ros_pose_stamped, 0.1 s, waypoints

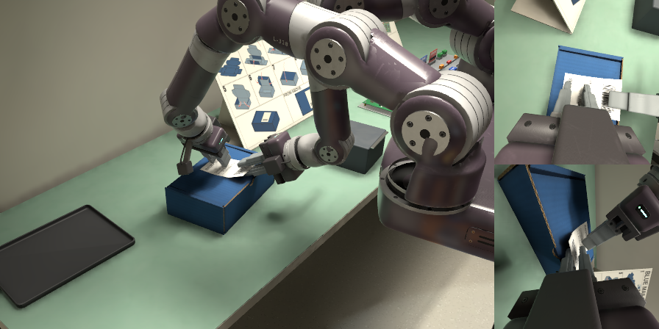R 461 -1 90, 87 0 -50, 50 0 87, 12. L 535 -4 89, -1 -59 -81, -100 1 0, 23. Base. Camera -27 853 701, 42 -74 -52, -87 -50 0
right_pose: {position: {x: 0.4610, y: -0.0010, z: 0.0901}, orientation: {x: 0.613, y: 0.611, z: 0.356, w: 0.353}}
right_gripper: {position: 0.0124}
left_pose: {position: {x: 0.5352, y: -0.0040, z: 0.0892}, orientation: {x: 0.668, y: -0.677, z: 0.217, w: 0.220}}
left_gripper: {position: 0.0232}
base: {forward: 0.0000, left: 0.0000, turn_left: 0.000}

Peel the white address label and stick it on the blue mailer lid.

right_pose: {position: {x: 0.4611, y: -0.0013, z: 0.0909}, orientation: {x: 0.612, y: 0.611, z: 0.356, w: 0.354}}
right_gripper: {position: 0.0123}
left_pose: {position: {x: 0.5347, y: -0.0033, z: 0.0849}, orientation: {x: 0.672, y: -0.674, z: 0.215, w: 0.218}}
left_gripper: {position: 0.0237}
base: {forward: 0.0010, left: 0.0003, turn_left: 0.001}
